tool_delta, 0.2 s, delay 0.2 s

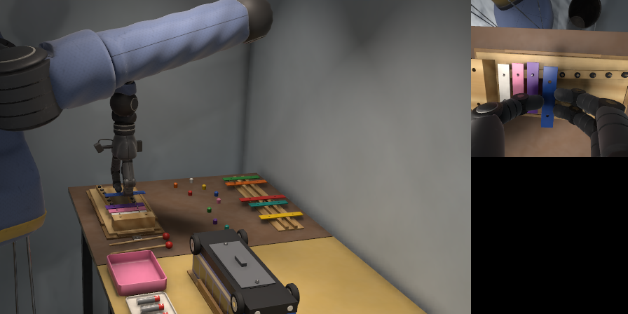R -280 663 1667, 2 100 -6, -36 6 93, 15, tips 0 -21 159, 15 17 160, -15 17 161. Base. Camera 719, 2 31 95, 100 -6 0

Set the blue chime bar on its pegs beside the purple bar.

R507496523501501499485t500510494i500494497m500492497 B500500500
